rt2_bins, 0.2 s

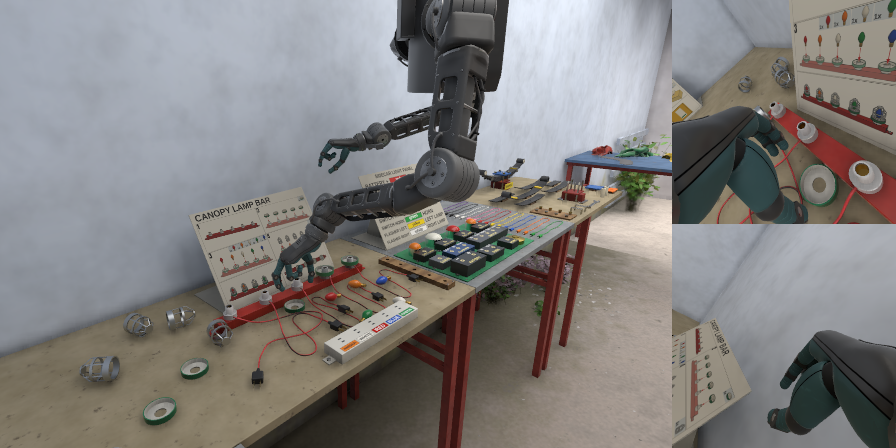R 318 -273 327, 57 10 -81, 80 15 58, 16, tips 15 25 125, 15 69 126, 7 44 74, -10 40 66. L 416 140 89, 0 -1 -100, -92 -39 1, 69, tips 15 -5 124, 23 -89 126, 6 -89 125, -10 -40 66. Base. Camera 335 1123 588, -3 -95 -32, -100 4 -2

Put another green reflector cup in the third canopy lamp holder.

0 128 128 128 128 128 128 212 128 128 128 128 128 128 128 128 128 128 128 128 126 131 116 129 128 161 72 128 128 128 128 128 128 128 128 128 128 128 128 128 128 128
